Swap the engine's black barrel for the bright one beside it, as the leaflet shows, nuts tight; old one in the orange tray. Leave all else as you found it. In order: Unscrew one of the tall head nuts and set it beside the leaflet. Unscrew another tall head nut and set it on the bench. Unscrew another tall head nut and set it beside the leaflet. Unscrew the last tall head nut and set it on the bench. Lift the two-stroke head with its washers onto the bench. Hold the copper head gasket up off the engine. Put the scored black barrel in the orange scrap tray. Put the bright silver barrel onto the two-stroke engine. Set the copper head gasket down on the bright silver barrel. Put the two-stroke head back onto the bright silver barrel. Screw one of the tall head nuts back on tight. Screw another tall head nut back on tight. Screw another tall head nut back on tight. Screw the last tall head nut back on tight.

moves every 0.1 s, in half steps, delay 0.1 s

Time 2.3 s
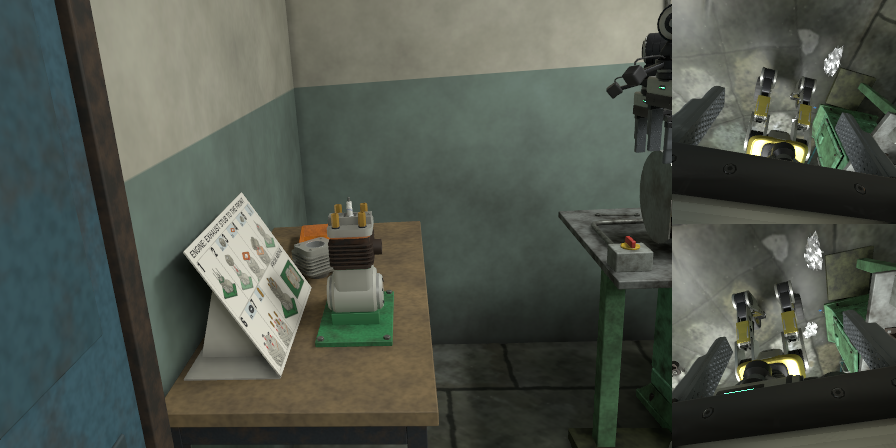C517 R660575564500600500500500600110e699545619 L637562505500600500500500600110e685541464

hold
R500496500 L500496500
R500486500e500486500 L500486500e500486500
R500472500e500470500 L500472500e499470498
R500460500e500458500 L500460500e499458498
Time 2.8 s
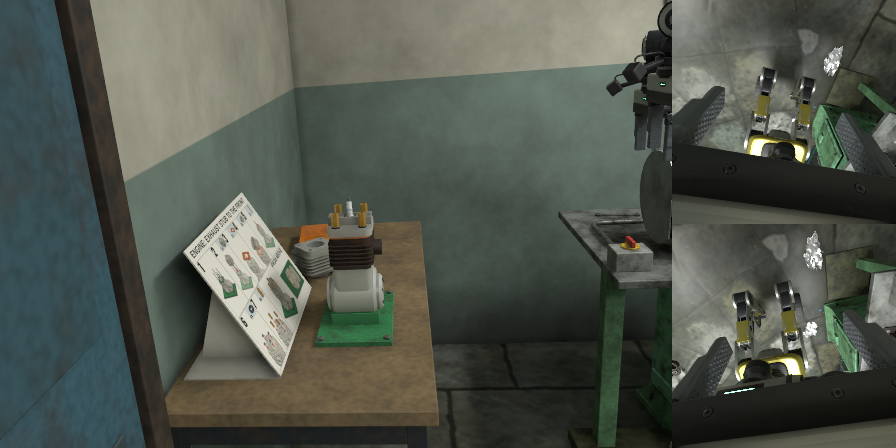C517 R660573564500600500500500600110e699544619 L637559505500600500500500600110e685540464

R500452500e499456498 L500452500e499456504
R500448500e499456496 L500448500e503456509
R500452500e499458498 L500452500e502456506
R500454500e500456500 L500454500e504454505
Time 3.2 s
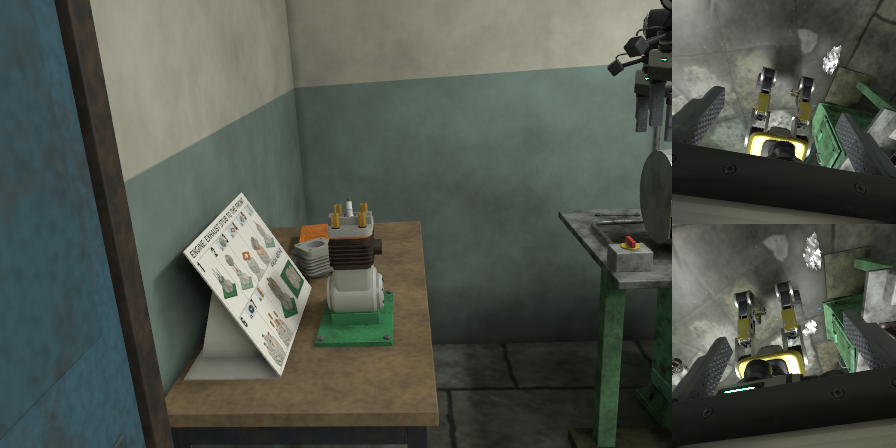C517 R660563564500600500500500600110e699535618 L637549505500600500500500600110e686531465

R500456500e500456500 L500458500e501456502
R500458500e500458500 L500458500e500458500
R500460500e500458500 L500460500e499458498
R500458500e500458500 L500458500e501456502
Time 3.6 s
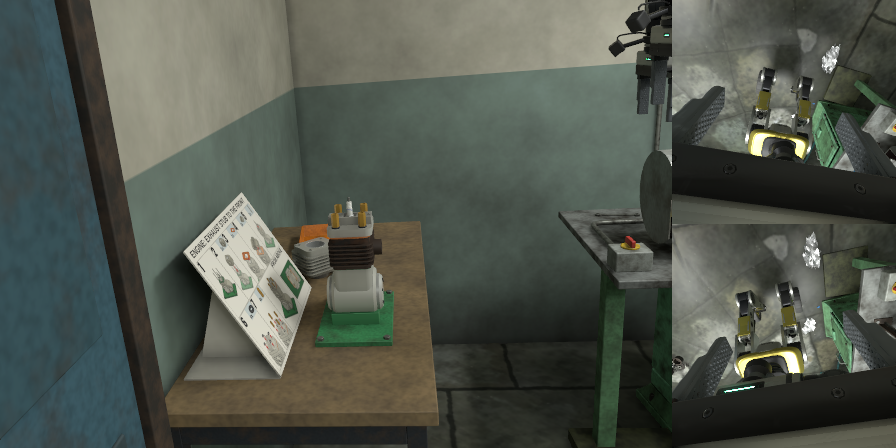C517 R660553564500600500500500600110e699526618 L637540505500600500500500600110e686522465

R500460500e501458502 L500460500e499460498
R500460500e500458500 L500458500e500458500
R500460500e500458500 L500458500e499458498
R500460500e501458502 L500460500e496460495
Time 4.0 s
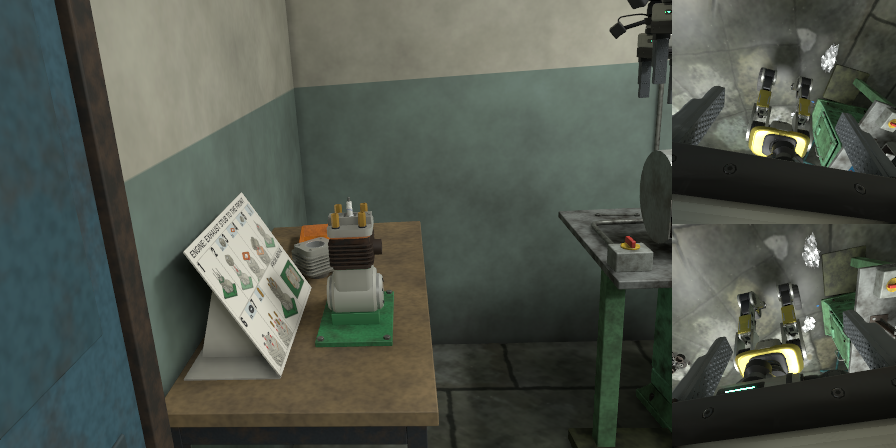C517 R660544564500600500500500600110e699517618 L637531505500600500500500600110e686513465

R500470500e499460504 L500470500e496460489
R500484500e499474504 L500484500e499472490
hold
hold
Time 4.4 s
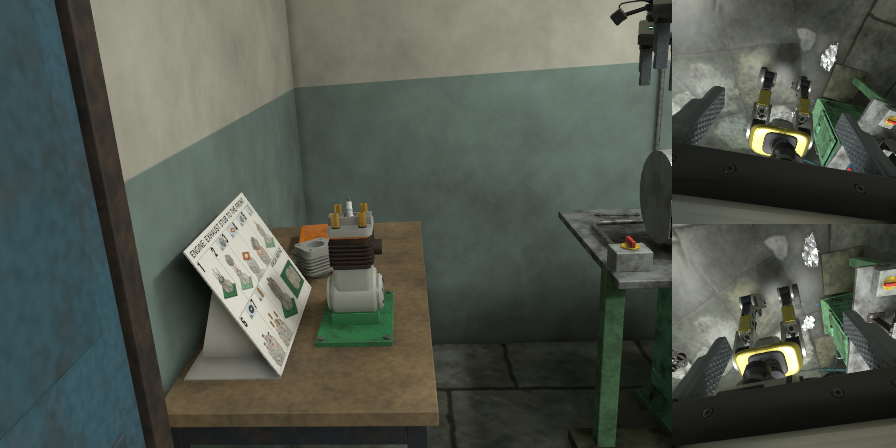C517 R660539564500600500500500600110e699509619 L638526505500600500500500600110e685505463

hold
hold
R500498500 B501500500
B508500503
B522500508
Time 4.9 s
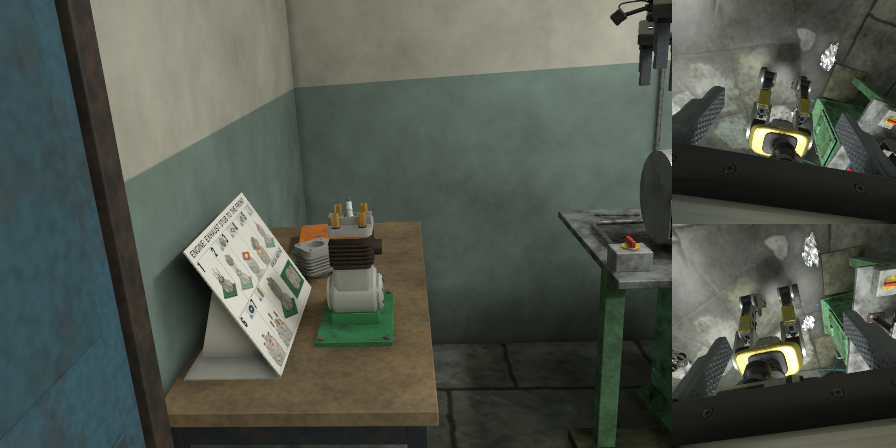C517 R660539564500600500500500600110e699509619 L637526505500600500500500600110e685505463

B538500513
B550501516
B557501519
B557501519
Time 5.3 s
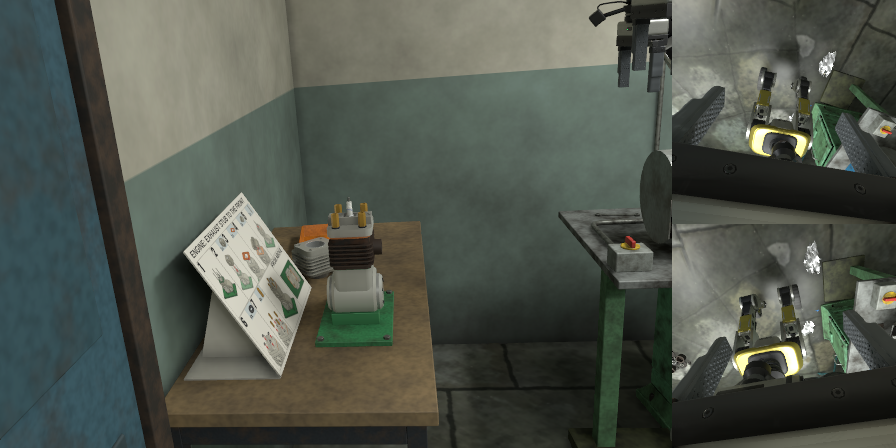C517 R645539561500600500497500600110e682509618 L624526502499600500497500600110e674505462

B552501518
B542501514
B529500510
B513500504
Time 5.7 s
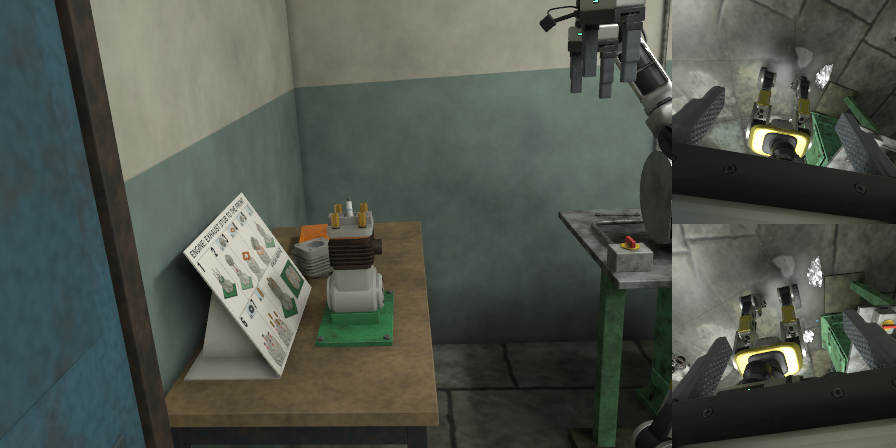C517 R620539556500600500492500600110e655509614 L603526495500600500492500600110e655505458

B507500496
B514500485
B529499473
B542499463
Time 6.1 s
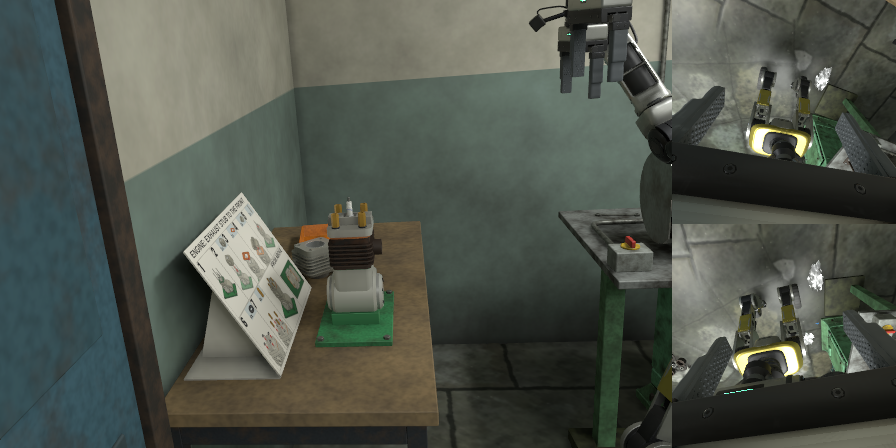C517 R617539556499600500493500600110e650509614 L599525496499600500493500600110e648505458

L490504501 B552498455
L499500503 B560497448
B564497444
B565497442
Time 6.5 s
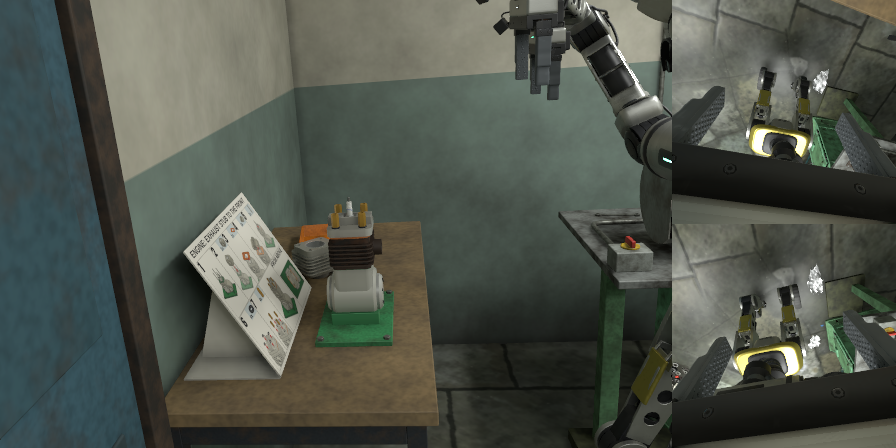C517 R600539566500600500506500600110e642509619 L574525508500600500505500600110e619505464

R499500503 B563497443
B560497447
B553497453
R502500499 B544498461
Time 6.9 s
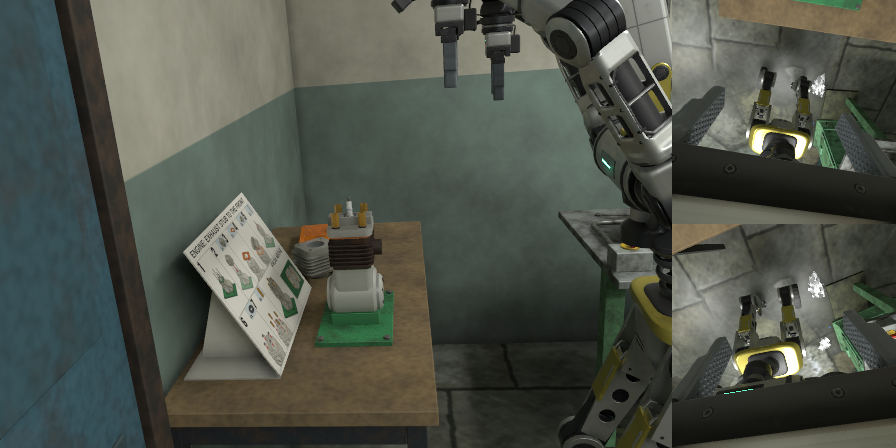C517 R580539581500600500522500598110e631509626 L546526529500600500522500598110e583505478

B532499471
B520500482
R503498495 L504498494 B509500493
L503498497 B510500505
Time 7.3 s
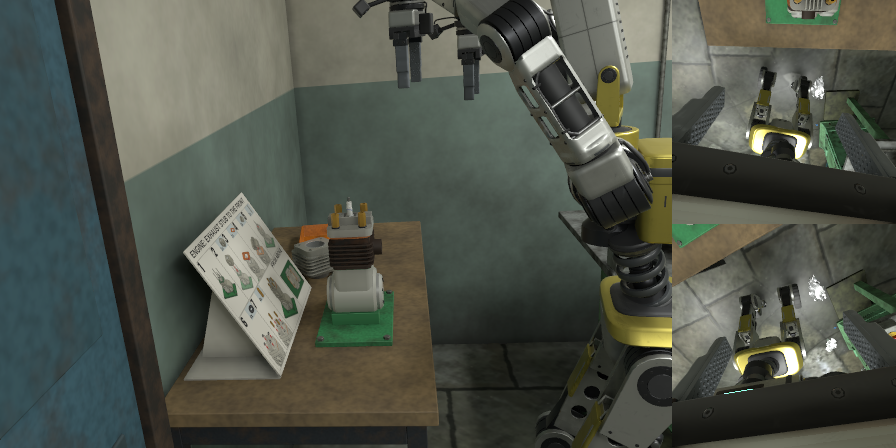C517 R571539592500600500531500595110e625509632 L531526543500600500531500595110e564505488

B521500516
B537501526
B550501533
L491504499 B558502538
